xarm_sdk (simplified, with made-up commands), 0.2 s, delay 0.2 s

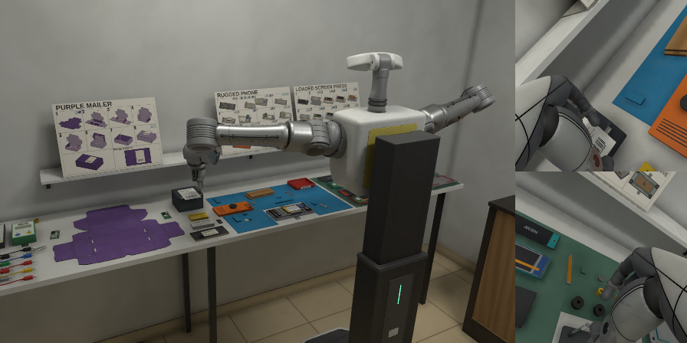R 459 -460 154, 0 0 -100, 97 -24 0, 17, tips 16 28 122, 18 74 123, 7 47 81, -10 43 72. L 588 477 126, 0 0 -100, -92 40 0, 27, tips 15 -21 122, 17 -80 124, 7 -48 80, -11 -43 71. Base. Camera -1137 1080 896, 83 -43 -35, -45 -89 2
right.set_servo_cartesian([458.9, -459.9, 153.6, 179.9, -0.1, 75.9])
right.set_gripper_position(138)
right.move_thumb(15.9, 27.5, 121.9)
right.move_index(17.5, 74.2, 123.3)
right.move_middle(6.8, 47.0, 80.5)
right.move_ring(-10.5, 43.2, 71.8)
left.set_servo_cartesian([588.4, 477.1, 126.1, 179.9, -0.3, -113.6])
left.set_gripper_position(219)
left.move_thumb(14.8, -20.9, 121.9)
left.move_index(16.6, -80.1, 123.7)
left.move_middle(7.0, -47.5, 80.0)
left.move_ring(-11.0, -43.3, 71.0)
base.move(0.0, 0.0, 0.0)

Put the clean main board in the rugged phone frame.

right.set_servo_cartesian([459.0, -459.8, 153.6, 179.9, 0.0, 75.9])
right.set_gripper_position(137)
right.move_thumb(15.8, 27.8, 121.8)
right.move_index(17.3, 73.6, 123.6)
right.move_middle(6.8, 47.3, 80.9)
right.move_ring(-10.5, 43.2, 72.1)
left.set_servo_cartesian([619.3, 575.7, 97.3, 179.6, -0.1, -98.9])
left.set_gripper_position(218)
left.move_thumb(14.5, -20.8, 121.9)
left.move_index(16.2, -80.3, 123.6)
left.move_middle(7.0, -47.5, 80.1)
left.move_ring(-11.0, -43.2, 71.1)
base.move(0.2, -0.1, 0.0)
